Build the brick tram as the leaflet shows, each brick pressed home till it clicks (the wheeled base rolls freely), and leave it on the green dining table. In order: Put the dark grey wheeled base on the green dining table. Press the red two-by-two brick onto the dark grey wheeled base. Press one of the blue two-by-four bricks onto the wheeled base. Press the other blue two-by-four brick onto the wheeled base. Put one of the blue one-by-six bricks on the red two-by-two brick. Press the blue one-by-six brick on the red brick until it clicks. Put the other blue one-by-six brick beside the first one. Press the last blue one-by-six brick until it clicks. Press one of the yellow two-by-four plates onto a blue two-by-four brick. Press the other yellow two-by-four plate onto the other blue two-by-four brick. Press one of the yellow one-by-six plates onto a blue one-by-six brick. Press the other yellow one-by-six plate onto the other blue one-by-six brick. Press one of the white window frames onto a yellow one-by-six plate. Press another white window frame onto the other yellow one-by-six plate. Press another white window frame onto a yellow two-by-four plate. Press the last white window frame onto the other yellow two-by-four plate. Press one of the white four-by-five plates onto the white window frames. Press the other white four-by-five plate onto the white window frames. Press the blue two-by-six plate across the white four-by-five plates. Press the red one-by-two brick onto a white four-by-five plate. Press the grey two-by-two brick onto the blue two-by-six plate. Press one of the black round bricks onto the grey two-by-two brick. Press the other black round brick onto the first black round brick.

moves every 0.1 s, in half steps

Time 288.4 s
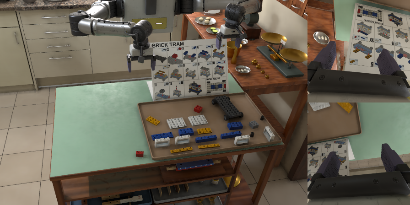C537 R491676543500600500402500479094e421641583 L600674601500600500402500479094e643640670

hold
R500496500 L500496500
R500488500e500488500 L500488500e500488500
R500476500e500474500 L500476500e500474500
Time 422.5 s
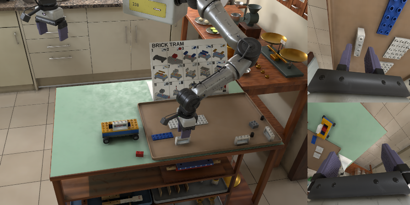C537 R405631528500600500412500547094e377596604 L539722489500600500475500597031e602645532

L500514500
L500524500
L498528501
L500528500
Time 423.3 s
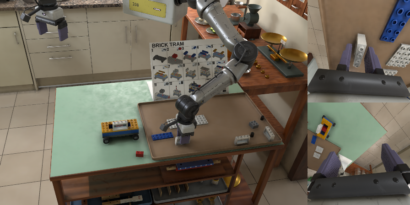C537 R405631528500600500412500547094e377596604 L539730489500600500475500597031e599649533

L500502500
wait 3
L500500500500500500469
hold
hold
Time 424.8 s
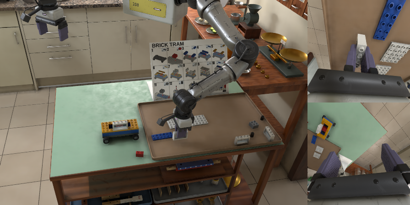C537 R406631528500600500412500547094e377596604 L534722491500600500475500597014e599647532

L411454521
L407454522
L405456523500502500500e442502473
L405456523
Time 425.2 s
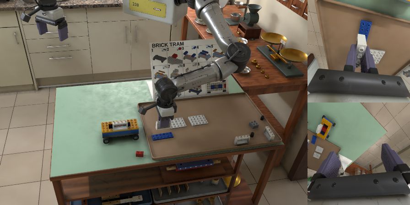C537 R405631528500600500412500547094e377596604 L515713496500600500477500597014e588648527

L405456523500502500500
L406456525
L406458525500502500500
L404462525
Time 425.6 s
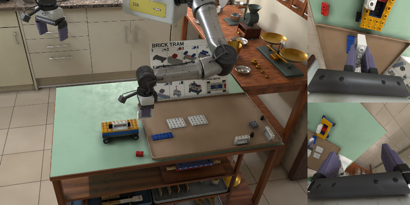C537 R405631528500600500412500547094e377596604 L495703501500600500478500598014e573649522

L401466524501502502500
L404482525
L405506523500502500500
L424536519e424514505
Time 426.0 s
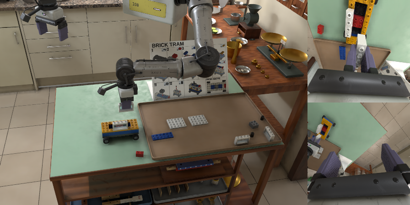C537 R406631528500600500412500547094e377596604 L474700506500600501479499598014e555651520

L455560514
L484566505
L498556501
L500536500
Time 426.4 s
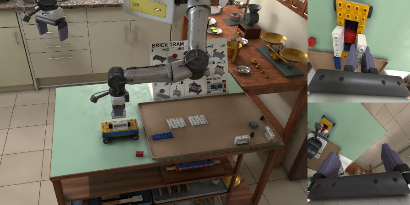C537 R406631528500600500412500547094e377596604 L468712508500600501479499598014e547655523

L502522499
L500512500
L500506500
L500504500
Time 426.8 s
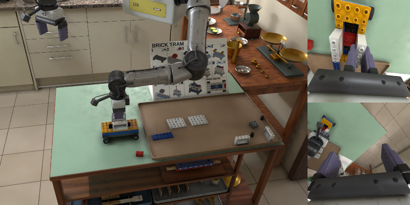C537 R405631528500600500412500547094e377596604 L468715508500600500479500598014e547657524

hold
hold
hold
L500502500
L503504500
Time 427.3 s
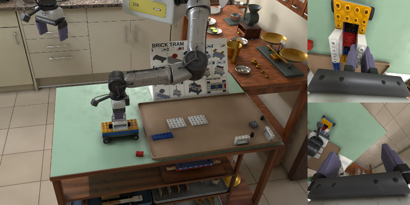C537 R405631528500600500412500547094e377596604 L468716508500600500479500598014e547657524

hold
L501504502
L500504500
L500506500
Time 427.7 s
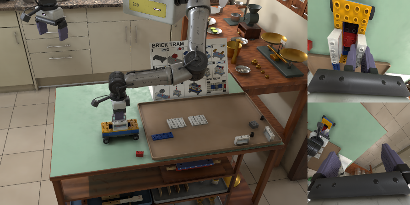C537 R405631528500600500412500547094e377596604 L468717508500600500479500598014e547657524

L501504502500502500500
L501502502
hold
hold
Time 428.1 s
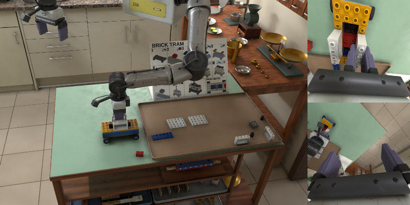C537 R405631528500600500412500547094e377596604 L468717508500600500480500598014e548658524

L501506502
L504512505502500499500
L505514506
L505518506
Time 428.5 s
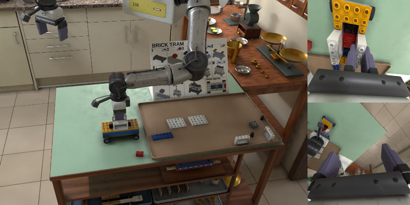C537 R405631528500600500412500547094e377596604 L469717508500600500480500598014e548658524

L505516506
hold
L501510504
L498506501
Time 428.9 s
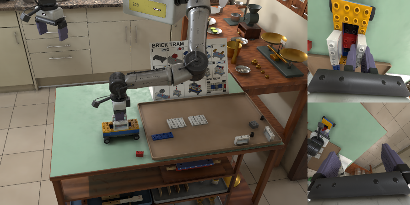C537 R405631528500600500412500547094e377596604 L469718508500600500480500598014e548658524

L498502501
L500500500
L500500500
L500500500500500500500
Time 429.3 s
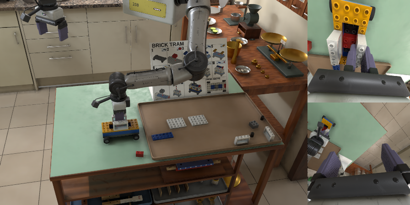C537 R405631528500600500412500547094e377597604 L469718508500600501480499598014e548658524

hold
L500500500
hold
hold
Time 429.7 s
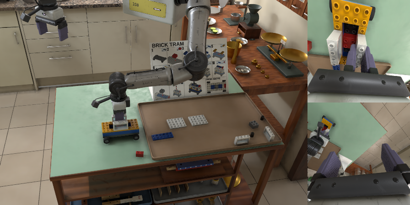C537 R405631528500600500412500547094e377596604 L469718508500600500480500598014e547658524

hold
L500500500500500500517
hold
hold
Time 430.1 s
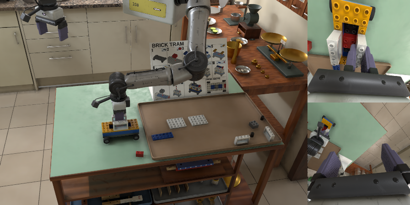C537 R405631528500600500412500547094e377596604 L469718508500600500480500598019e547658524

hold
hold
hold
L500494500
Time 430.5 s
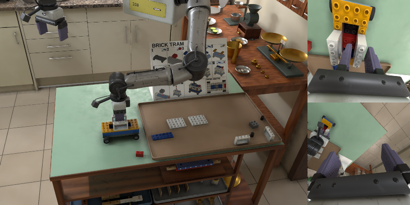C537 R405631528500600500412500547094e377596604 L469717508500600501480499598031e547658524

L500474500
L509456498
L535446494
L567452490
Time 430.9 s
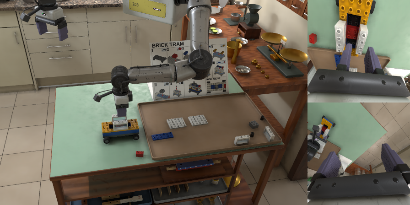C537 R405631528500600500412500547094e377596604 L473708507500600500480500598031e552655522

L594472489
L607494490e600478500
L609508489502498499500e600480507
L609510486
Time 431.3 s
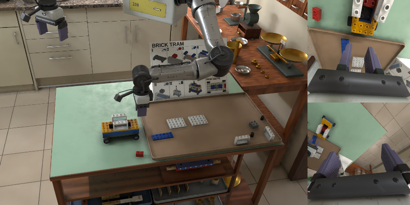C537 R405631528500600500412500547094e377596604 L496707504500600500479500598031e572650522

L609512489
L609514489
L610514487
L609512486500498500500
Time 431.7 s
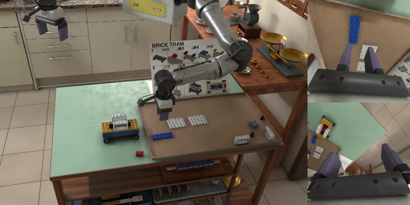C537 R405631528500600500412500547094e377596604 L519710502500600501479499598031e592647527

L609512486
L609512489
L609514489
L608512487
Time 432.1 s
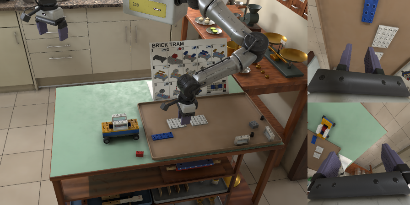C537 R405631528500600500412500547094e377596604 L542712499500600501478499598031e608640535

L609512486
L610512487500498500500
L610512487
L609512489
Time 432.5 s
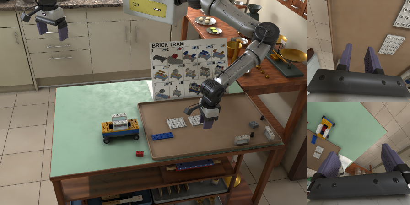C537 R406631528500600500412500547094e377596604 L566715496500600501477499597031e620633543

L609514489
L610514487
L609512486
L605512487499498498500
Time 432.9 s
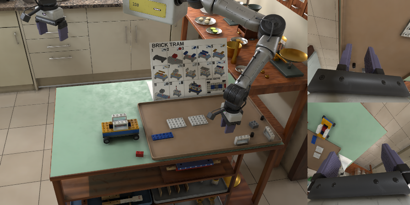C537 R405631528500600500412500547094e377596604 L589718493500600501477499597031e627626549

L597512490
L581512492
L558518494
L535520496
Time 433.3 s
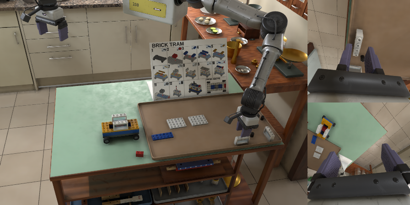C537 R406631528500600500412500547094e377596604 L604721492500600500476500597031e629624551

L514512499
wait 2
L499500498
hold
L500508500
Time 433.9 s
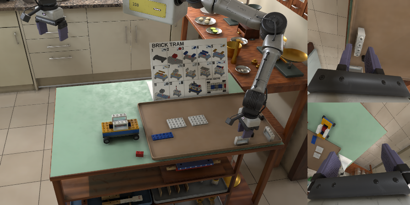C537 R405631528500600500412500547094e377596604 L605722492500600500476500597031e629625551

L500516500
L498524501
L498528501
L500528500
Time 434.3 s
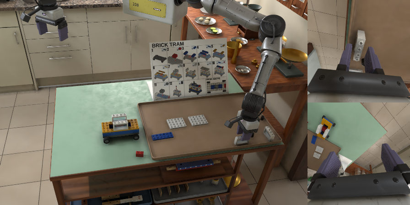C537 R405631528500600500412500547094e377596604 L605726492500600500476500597031e627627550

L500522500e491508492
L500516500
L500508497
L501506502
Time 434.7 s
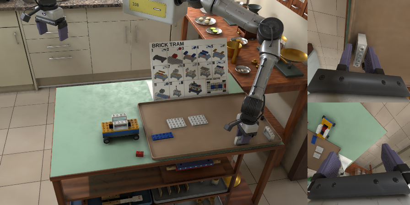C537 R405631528500600500412500547094e377596604 L605730492500600500477500597031e626629549

hold
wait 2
L500500500500500500469
hold
hold
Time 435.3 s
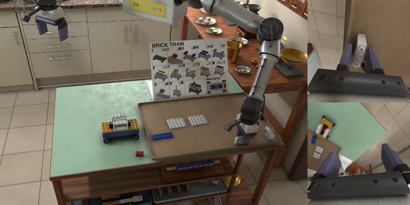C537 R405631528500600500412500547094e377596604 L605730492500600500476500597029e626629549

hold
hold
hold
hold
hold
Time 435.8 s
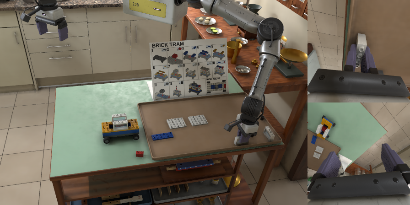C537 R405631528500600500412500547094e377596604 L605730492500600500476500597014e626629549

L497494500
L491478502500496500500
L478464501500490500500
L451464504500480500500
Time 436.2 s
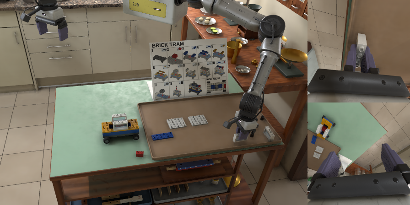C537 R406631528500600500412500547094e377596604 L602725492501600500471500596014e627627549

L422472509501470502500
L404482512501466502500
L401488511500464500500
L398488511500462500500
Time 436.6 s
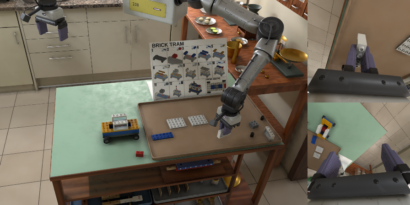C537 R405631528500600500412500547094e377596604 L582721495500600500448500585014e625628547

L400486510500462500500
L401488511500462500500
L400490513501462502500
L400488513501464502500
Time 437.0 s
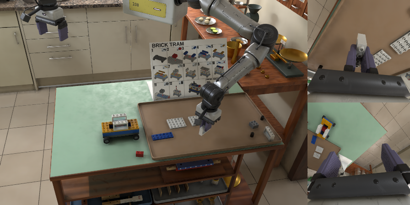C537 R405631528500600500412500547094e377596604 L561719497500600501427499568014e619634542

L401488511500464500500e456528468
L401488511500462500500
L400488510500462500500
L400488513500464500500
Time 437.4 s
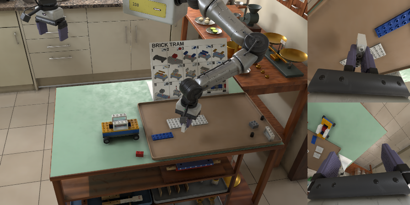C537 R406631528500600500412500547094e377596604 L540716500500600501411500545014e609641536

L400488513500464500500
L401488511501462502500
L401488511501462502500
L401488511500464500500
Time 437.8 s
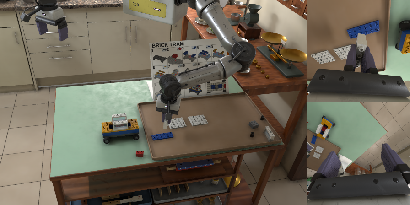C537 R406631528500600500412500547094e377596604 L518713502499600501402499520014e595649530

L400488510500464500500e421526474
L400488510500464500500e418522477
L404490512500464500500
L408492511500466500500
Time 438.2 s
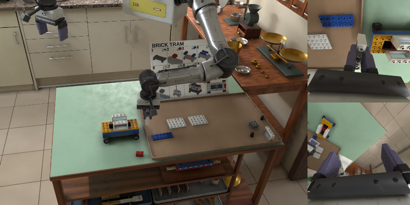C537 R405631528500600500412500547094e377596604 L498711504500600501400500493014e578654526

L423500510500470500500
L448512507500480500500
L471520504498490501500
L490520503498496501500
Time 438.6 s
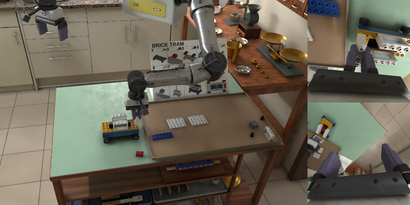C537 R405631528500600500412500547094e377596604 L487714506499600500402500480014e567659526

L497514500
L500510500
hold
hold
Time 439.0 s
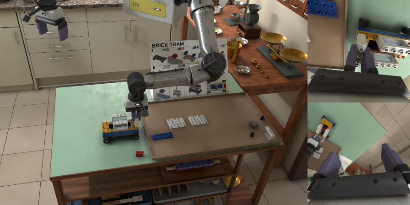C537 R405631528500600500412500547094e377596604 L487715506499600500402499480014e566660526

hold
L502502499
L502504499502500499500
L500506500
L498504501
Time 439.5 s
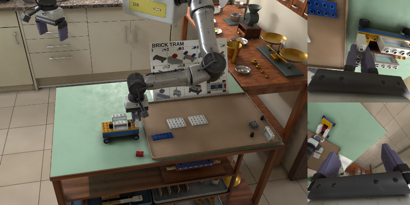C537 R405631528500600500412500547094e377596604 L488716506500600501402500480014e566660526

L501504502
L503504500
hold
hold
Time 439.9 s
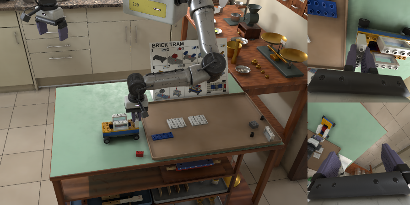C537 R405631528500600500412500547094e377596604 L488716506500600501402500480014e566660526

L500502500
L500498500
L500496500
hold
